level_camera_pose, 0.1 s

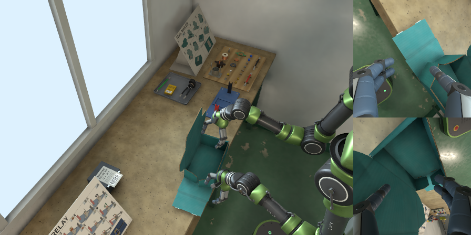R 165 1276 1004, -34 90 -28, 63 0 -77, 92, tips 0 -55 146, 12 54 147, -12 54 147. L 157 1342 753, -41 91 5, -43 -25 87, 74, tips 0 46 146, 12 -45 147, -12 -45 147. Base. Camera 2243, 0 75 67, 100 0 0
R541819501466590472563500423092t500500500i500500500m500500500 L539835438459591505457475587074t500500500i500500500m500500500 B500500500

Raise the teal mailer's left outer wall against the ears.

R540817499474591469573498432092 L541836436445584502468477592073
